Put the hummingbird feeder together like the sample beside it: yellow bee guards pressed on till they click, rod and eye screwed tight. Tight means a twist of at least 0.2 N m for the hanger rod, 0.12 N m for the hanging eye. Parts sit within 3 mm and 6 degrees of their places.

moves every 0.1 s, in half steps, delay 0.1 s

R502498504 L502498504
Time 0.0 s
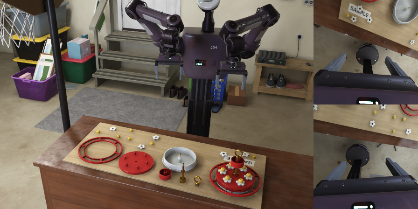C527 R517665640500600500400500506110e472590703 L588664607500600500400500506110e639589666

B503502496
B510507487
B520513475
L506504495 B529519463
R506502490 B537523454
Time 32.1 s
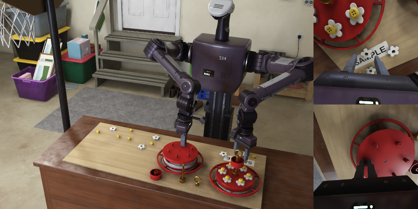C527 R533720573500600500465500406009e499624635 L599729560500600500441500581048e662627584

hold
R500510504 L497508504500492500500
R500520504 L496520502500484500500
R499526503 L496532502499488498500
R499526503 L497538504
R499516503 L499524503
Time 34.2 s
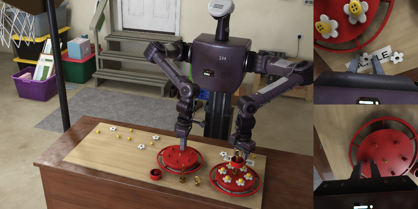C527 R533723573500600500465500406022e499626634 L598734560500600500435500576034e661631582

R456474519500524500500 L475430500500504500500
R441484524500532500500e466494525 L447432494500510500500
R433492524500536500500e466498525 L422444489499516498500
R433496524500536500500e464504526 L408462487499520498500
R433498524500536500500e464508526 L400478487500520500500
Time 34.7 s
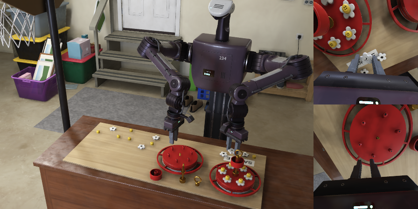C527 R518719578500600500439500421022e489624642 L582718557500600500444500583034e648623581

R436498524500536500500e466506527 L400490487500520500500
R438498524500536500500 L402496486498520501500
R438500524500536500500 L402500486499520503500
R436502524500536500500 L400500487499520503500
R436504524500538500500 L402502486498520501500
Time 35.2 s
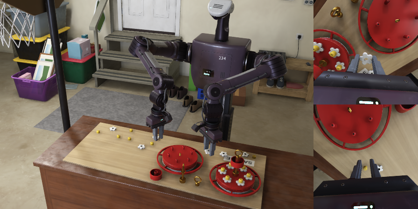C527 R500719583500600500416500446022e478626651 L555718553500600501461499592034e620625582

R436508524500536500500 L409506486500520500500
R437516522500536500500 L429510490500516500500
R443524521501534502500e487514514 L453512493498510501500
R461532516501524502500 L483508498
R480532508498514501500 L502502499
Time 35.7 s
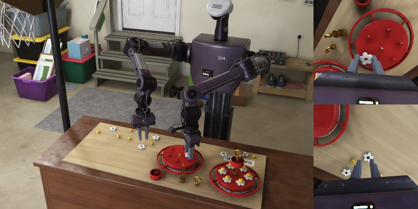C527 R484725589500600500403500475022e472630658 L537720550501600500473500596034e600631588

R494522505500508500500
hold
hold
hold
hold
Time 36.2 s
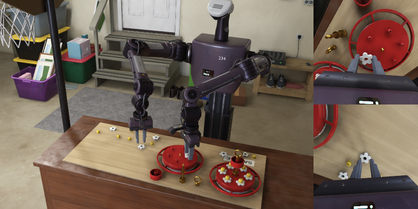C527 R482728589501600500402501478022e472632658 L537720550500600500473500596034e600631588

L505498504
R506496499
hold
hold
R504498503
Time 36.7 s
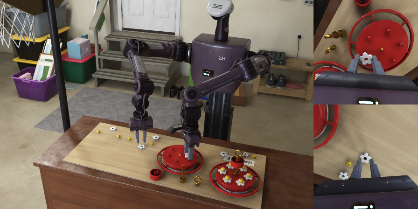C527 R483728589501600500402501478022e472632658 L537720550500600500473500596034e600631588

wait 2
R503498501498500501526 L505510502
L507522501
L505528502
L504526500e488514504
L505516502
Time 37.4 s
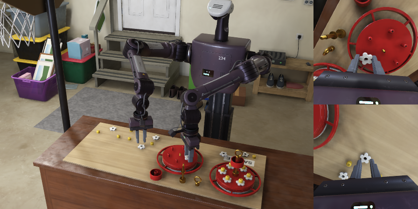C527 R483728589500600500402500478023e472631658 L538725549500600500473500596034e600633588

R504502503
R504516503 L505498504
R505530502
R505534502 L504500503
R503530501
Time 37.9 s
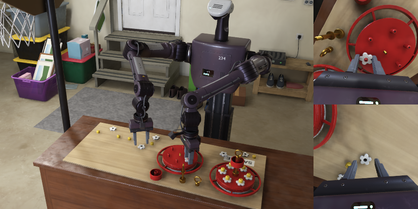C527 R483733589500600500402500478048e472634657 L538726550500600500473500596034e600633588

R503518501
hold
hold
hold
hold
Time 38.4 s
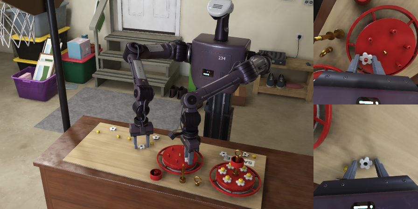C527 R483736589500600500402500478048e472636656 L538727549500600500473500596034e600633588

hold
L505498502
L508498503
L510498502
L507498501
L505498502
hold
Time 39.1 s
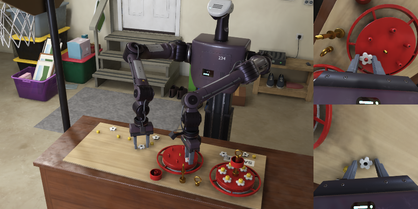C527 R483736589500600500402500478048e472636656 L538726549500600500473500596034e600633587

R504498503501500502460 L505498502500500500514
R504498503501500502460
R503498501500500500460
hold
R503498501500500500465
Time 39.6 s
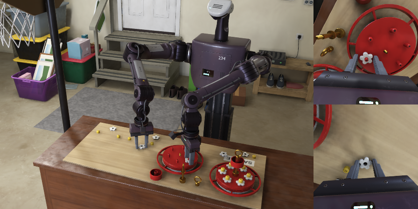C527 R483736589500600500402500478034e472636656 L538726549500600500473500596048e600633587

hold
R502494504 L504496503
R502484504 L505482504
R506470499500498500500 L510466506
R515446490500496500500 L532452513
R530430475500492500500e523466479 L556448520
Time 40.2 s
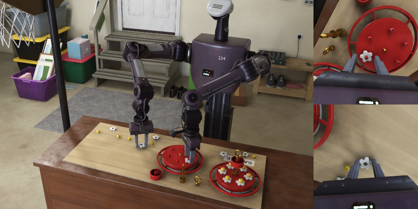C527 R484732588500600500403500477034e472633656 L539721550500600500473500596048e605628586

R553438454500484500500e543468453 L582458527500498500500
R570458436501478502500 L598474532
R579478427501476502500 L602486535500498500500
R580494424500476500500 L603494537
R576498426500476500500 L601496538502498499500e597490499
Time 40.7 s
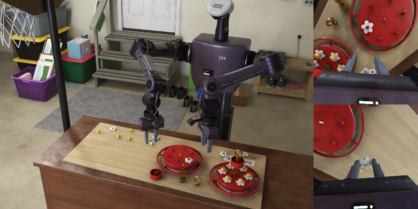C527 R500720572500600501408500460034e488629640 L563713558500600499471501596048e633620581

R573498432498476501500 L599498538502496499500e596494506
R558498447497482499500 L602500539e594500512
R541498465497488499500 L602504539500498500500e594506516
R519498485 L597512539502498499500
R504500498500498500500 L594522537502498499500
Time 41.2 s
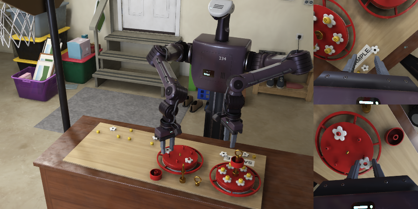C527 R516720557500600500416500445034e505631630 L591714567499600500469500595048e661621585

L585538532
L571552528499498498500
L544554520
L519544510
L505522504
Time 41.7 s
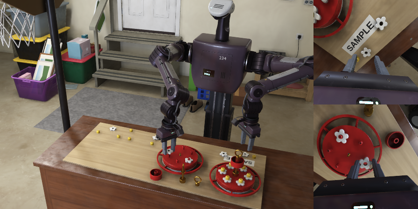C527 R516720557500600500416500445034e506632629 L609726574500600500468500595048e675629589

R498498505 L499506503
L499498503e492494497
hold
hold
hold
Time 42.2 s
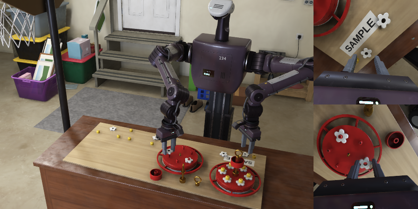C527 R516720557500600500416500445034e505632629 L609728574500600500468500595048e675629589

hold
R496500505 L496498502
R495500507 L495498503
L495498503
hold
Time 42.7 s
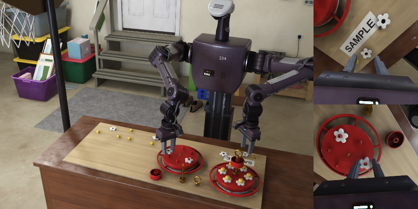C527 R515720557500600500416500445034e505632630 L609728574500600500468500595048e674629589

hold
hold
R502504504500496500500 L499516503
R505510504500492500500 L499532503
R502518504 L500536504e494530489
R500522504 L500530504e495530491
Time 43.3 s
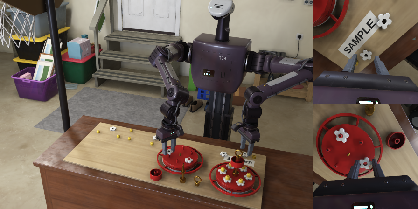C527 R516722557500600500418500442034e506633629 L609733574500600500468500595048e673632588

R500522504 L499516503
R498520505 L499502503
R498512505
hold
hold
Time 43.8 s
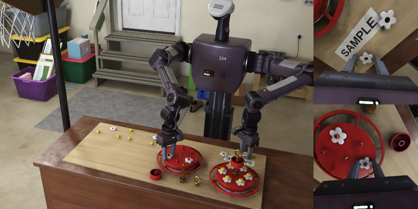C527 R516727557500600500418500442034e506635629 L609736574500600500468500595048e674634587

R500500504500498500514 L499500503500500500460
L499500503500500500460
L499498503500500500460
hold
L499498503500500500461
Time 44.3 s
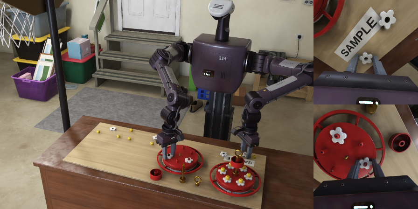C527 R516727557500600500419500441041e506635629 L609736574500600500468500595034e674634587

hold
R498496505 L499496503
R498484505 L499486503
R496468509 L496472502
R476462528500504500500e472472519 L486450503
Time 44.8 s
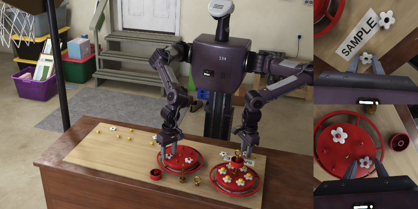C527 R516724557500600501419500441048e505633629 L609733574500600500468500595034e674633588

R453462552500506500500e443466537 L470432502
R435472570499508498500e425472551 L441434504
R425484577499510498500e422482559 L416446503
R424492578500510500500e429488562 L401464500
R425494577500508500500e438492562 L398478499
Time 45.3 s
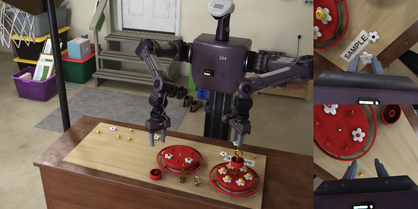C527 R499717574500600500415500448048e484626645 L591718574501600500468500595034e660625583

R428496578500508500500e444494565 L401490500501502502500
R429496580502510499500 L401494500
R428496578500510500500 L399496501
R426498579501510502500 L397498502e394500499
R426500579503508501500 L397500502498502501500
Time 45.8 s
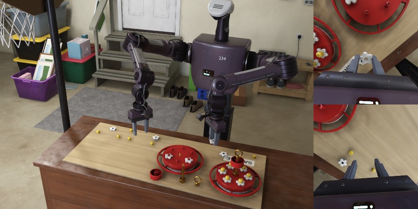C527 R478717595500600500410500456048e469625666 L563717573500600501469499595034e633624580

R427500576502508499500 L398502499
R428502578500510500500e475508569 L402504499
R430502577500510500500e480508569 L407506499
R432506576500508500500e483514563 L428510501
R431512575501508502500 L454512499
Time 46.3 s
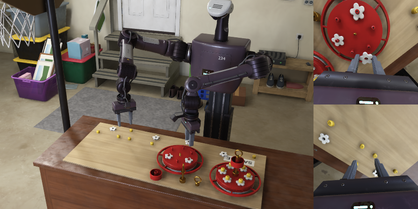C527 R457718616501600500407501463048e462628688 L536719573501600500469500595034e607627585

R434522573501510502500 L481508499
R440532567501508502500
R460536548501506502500 L504498500
R479536525
R492522511
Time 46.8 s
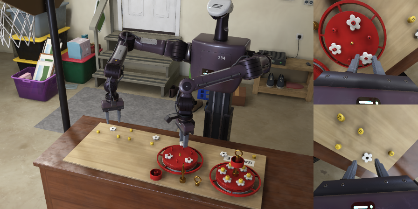C527 R443727631500600500405500469048e460634699 L533720573500600500469500595034e604628586

R500506504
hold
hold
hold
hold
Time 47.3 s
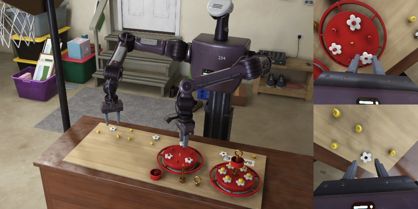C527 R443728631500600500405500469048e460635700 L533720573500600500469500595034e604628586

R504498500 L505498502
R505496497 L507498501
R506496499
hold
hold
R503514501500502500500 L503510501
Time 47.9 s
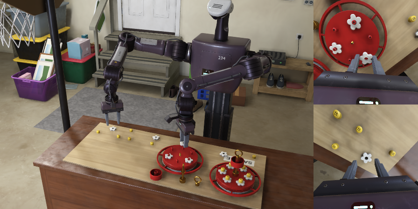C527 R443728631500600500405500469048e460635699 L534720573500600500469500595034e605628586

R502532499500504500500e497520486 L503524501
R502536499500504500500 L503530501
R502530499 L503528501
R503516501498502501500 L503516501
L504504503
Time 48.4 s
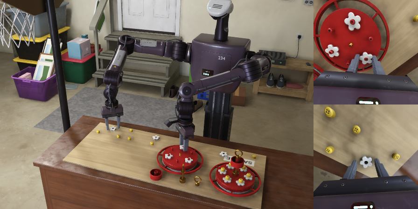C527 R443736630500600500404500472048e459638698 L534726572500600500469500595034e603632586

R504498503500500500500
hold
R503498501
R503498501500500500460 L503498501500500500514
R503496501500500500460
